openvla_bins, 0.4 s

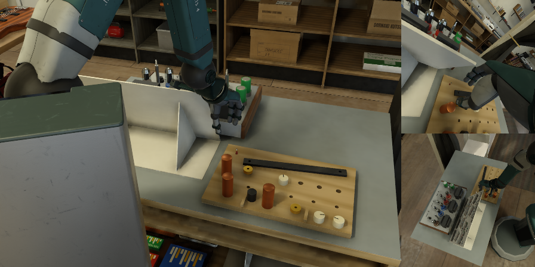R 67 -24 1044, 3 81 59, 67 -46 59, 44, tips 15 17 124, 24 76 125, 6 77 126. Base. Camera 767, -3 -81 -59

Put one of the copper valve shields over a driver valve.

128 172 136 129 134 132 117 128 128 128 128 128 128 128 128 128 128 128 128
